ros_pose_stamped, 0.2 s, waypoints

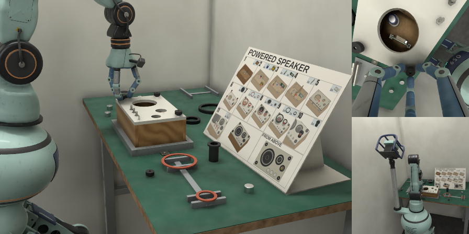R 264 48 112, 0 0 -100, -100 4 0, 27, tips 0 -21 147, 19 11 147, -19 11 147. Base. Camera -30 -1246 481, 33 89 -32, 94 -34 0
pose: {position: {x: 0.2645, y: 0.0484, z: 0.1119}, orientation: {x: 0.693, y: -0.721, z: -0.002, w: 0.000}}
gripper: {position: 0.0274}
thumb: {thumb_x: 0.0000, thumb_y: -0.0215, thumb_z: 0.1466}
index: {index_x: 0.0186, index_y: 0.0109, index_z: 0.1465}
middle: {middle_x: -0.0191, middle_y: 0.0111, middle_z: 0.1465}
base: {forward: 0.0000, left: 0.0000, turn_left: 0.000}

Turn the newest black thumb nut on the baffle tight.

pose: {position: {x: 0.2645, y: 0.0484, z: 0.1109}, orientation: {x: 0.690, y: -0.723, z: -0.002, w: 0.000}}
gripper: {position: 0.0178}
thumb: {thumb_x: 0.0000, thumb_y: -0.0166, thumb_z: 0.1466}
index: {index_x: 0.0146, index_y: 0.0080, index_z: 0.1465}
middle: {middle_x: -0.0151, middle_y: 0.0091, middle_z: 0.1465}
base: {forward: 0.0002, left: 0.0000, turn_left: 0.000}
